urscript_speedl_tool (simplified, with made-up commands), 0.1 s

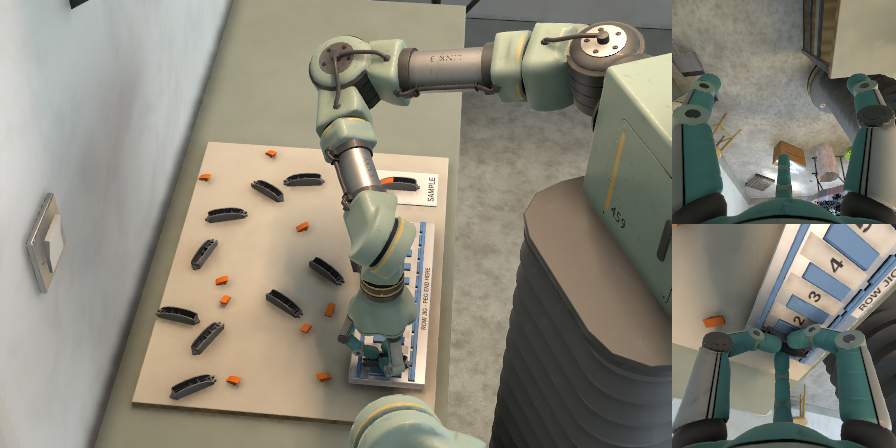R 57 1252 963, 2 100 -3, 99 -3 -15, 12, tips 0 -12 130, 14 5 133, -15 5 133. L 49 1007 496, 0 100 0, -31 0 95, 142, tips 0 82 147, 71 -41 147, -71 -41 147. Base. Camera 2113, -1 71 70, 100 1 0

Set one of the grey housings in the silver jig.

right: speedl(in_tool([0.002, 0.005, 0.003, 0.00, 0.00, 0.00]), a=5)
right: rq_move(255)
right: set_thumb([0.000, 0.000, 0.000])
right: set_index([0.000, 0.000, 0.000])
right: set_middle([0.000, 0.000, 0.000])
left: speedl(in_tool([0.000, 0.000, 0.000, 0.00, 0.00, 0.00]), a=5)
left: rq_move(0)
left: set_thumb([0.000, 0.000, 0.000])
left: set_index([0.000, 0.000, 0.000])
left: set_middle([0.000, 0.000, 0.000])
set_base([0.000, 0.000, 0.00])
